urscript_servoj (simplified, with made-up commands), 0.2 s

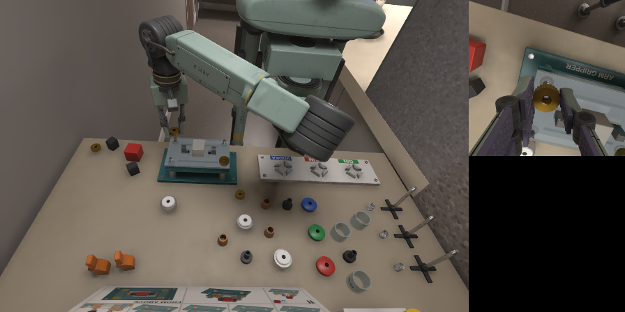R joints 4 116 67 116 57 97 -143, 348 -355 123, 1 0 -100, -26 96 0, 26. Torso joints 578. Base. Camera 862 -238 571, -68 8 -73, 2 100 9
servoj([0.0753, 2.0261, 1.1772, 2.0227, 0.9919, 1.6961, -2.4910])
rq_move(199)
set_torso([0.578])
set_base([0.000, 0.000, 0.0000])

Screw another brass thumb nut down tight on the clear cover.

servoj([0.0719, 2.0085, 1.1955, 2.0489, 1.0106, 1.6734, -2.4996])
rq_move(211)
set_base([0.000, 0.000, 0.0001])
